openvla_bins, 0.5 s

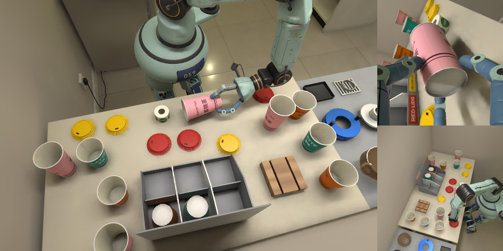R 105 -95 911, -90 40 16, 31 36 88, 58, tips 0 -35 146, 33 19 146, -32 18 146. Base. Camera 823, 0 -48 -88

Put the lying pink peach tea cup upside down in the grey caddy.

141 158 51 168 174 97 77 128 128 128 129 129 128 128 128 128 128 128 128
